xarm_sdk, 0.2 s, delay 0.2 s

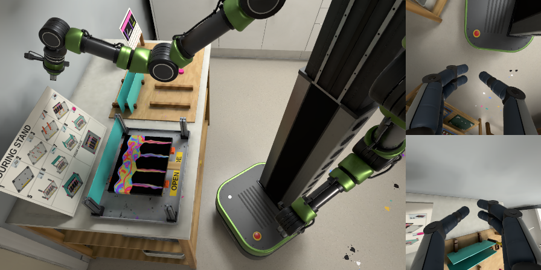R 670 -678 1112, 17 -76 -63, -47 -63 62, 14, tips 0 -16 145, 12 15 147, -12 15 146. L 147 223 673, 5 0 -100, -100 0 -5, 20, tips 0 19 145, 12 -18 146, -12 -18 146. Base. Camera 564 298 1748, -28 -50 -82, -86 52 -2
right.set_servo_cartesian([670.0, -678.3, 1112.1, 135.6, -27.7, -12.6])
right.set_gripper_position(94)
right.move_thumb(0.0, -15.9, 145.2)
right.move_index(11.5, 15.3, 146.7)
right.move_middle(-11.5, 15.0, 146.2)
left.set_servo_cartesian([147.0, 222.6, 672.6, -177.4, 0.0, -90.0])
left.set_gripper_position(133)
left.move_thumb(0.0, 19.1, 145.3)
left.move_index(11.5, -17.8, 146.5)
left.move_middle(-11.5, -17.8, 146.5)
base.move(0.0, 0.0, 0.0)

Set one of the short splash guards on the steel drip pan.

right.set_servo_cartesian([578.8, -711.8, 1084.8, 152.4, -25.7, -55.0])
right.set_gripper_position(92)
right.move_thumb(0.0, -16.5, 145.2)
right.move_index(11.5, 15.4, 146.7)
right.move_middle(-11.5, 15.1, 146.2)
left.set_gripper_position(134)
left.move_thumb(0.0, 19.6, 146.1)
left.move_index(11.5, -17.6, 147.0)
left.move_middle(-11.5, -17.6, 147.0)
